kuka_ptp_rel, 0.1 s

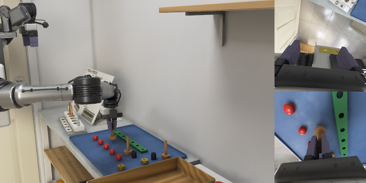R joints 101 57 -112 107 92 -76 -25, 500 -314 84, 0 0 -100, 96 -28 0, 11. L joints 132 38 -78 112 138 -109 86, 309 140 468, 0 0 -100, 0 -100 0, 94. Torso joints 292. Base. Camera -292 -1592 596, 58 78 -22, 80 -60 -3

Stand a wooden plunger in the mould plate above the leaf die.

R: PTP_REL {A1 -0.02, A2 -2.37, A3 1.04, A4 0.76, A5 0.41, A6 -0.57, A7 3.10}
R: GRIP(0.0)
